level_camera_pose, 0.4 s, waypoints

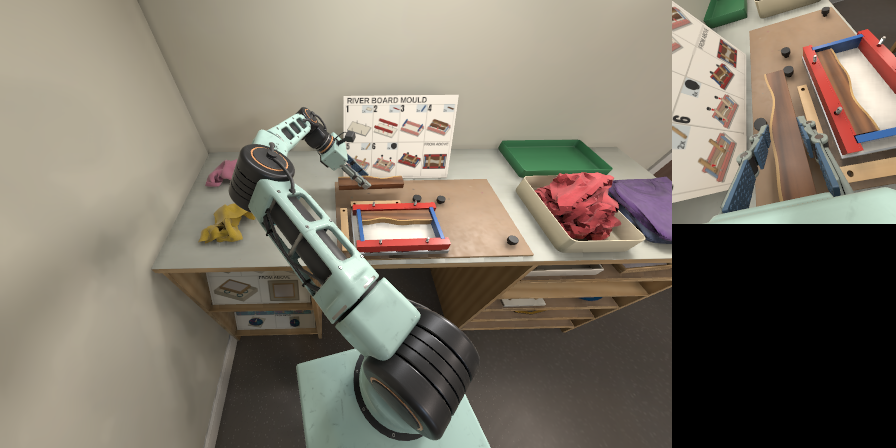R 96 573 679, 68 74 4, 6 0 -100, 47. Base. Camera 669, 0 77 64, 100 0 0
R524643420568574504506500400047 B500500500

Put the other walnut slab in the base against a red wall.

R531633403568573503506499400037
